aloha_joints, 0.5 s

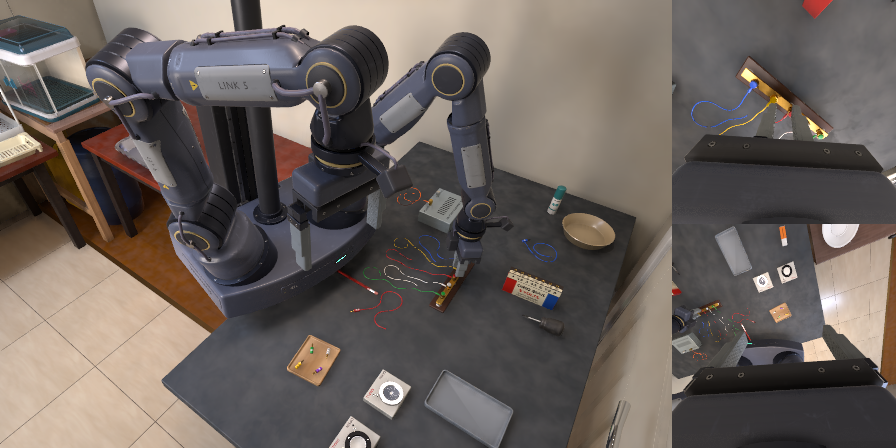R joints -37 15 -12 70 -15 103 22, 415 -150 486, 0 0 -100, 0 -100 0, 110. L joints -15 42 -44 123 27 19 5, 354 308 52, 0 1 -100, 77 -64 0, 22. Torso joints 585. Base. Camera 723 -421 882, -56 48 -67, 64 77 1
[-0.254, 0.735, -0.764, 2.142, 0.480, 0.327, 0.095, 0.20, -0.638, 0.264, -0.216, 1.228, -0.269, 1.796, 0.383, 1.00, 0.585, 0.000, 0.000, 0.000]

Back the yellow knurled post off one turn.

[-0.039, 0.634, -0.539, 2.136, -0.040, 0.303, -0.635, 0.20, -0.638, 0.264, -0.216, 1.228, -0.269, 1.796, 0.383, 1.00, 0.585, 0.000, 0.000, 0.000]
